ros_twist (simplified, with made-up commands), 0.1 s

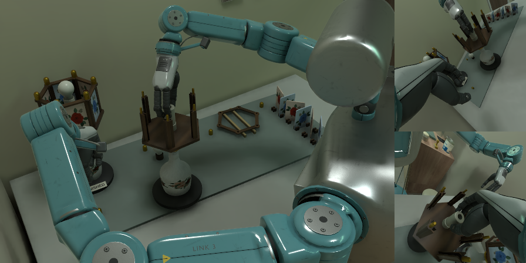R 562 -55 308, 0 1 -100, -21 98 1, 30, tips 15 24 124, 24 70 125, 6 69 125. L 579 220 313, 0 0 -100, -50 87 0, 34, tips 15 -22 124, 24 -71 125, 7 -71 125. Base. Camera 2 682 927, 43 -67 -60, -86 -51 -5

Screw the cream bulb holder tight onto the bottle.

right_twist: {linear: {x: 0.000, y: 0.000, z: 0.000}, angular: {x: -0.01, y: 0.00, z: -0.05}}
right_gripper: {position: 0.023}
right_thumb: {thumb_x: -0.002, thumb_y: 0.012, thumb_z: 0.000}
right_index: {index_x: 0.000, index_y: -0.019, index_z: 0.000}
right_middle: {middle_x: 0.000, middle_y: -0.024, middle_z: 0.000}
left_twist: {linear: {x: 0.000, y: 0.000, z: 0.000}, angular: {x: 0.00, y: 0.00, z: 0.00}}
left_gripper: {position: 0.034}
left_thumb: {thumb_x: 0.000, thumb_y: 0.000, thumb_z: 0.000}
left_index: {index_x: 0.000, index_y: 0.000, index_z: 0.000}
left_middle: {middle_x: 0.000, middle_y: 0.000, middle_z: 0.000}
cmd_vel: {linear: {x: 0.000, y: 0.000}, angular: {z: 0.00}}
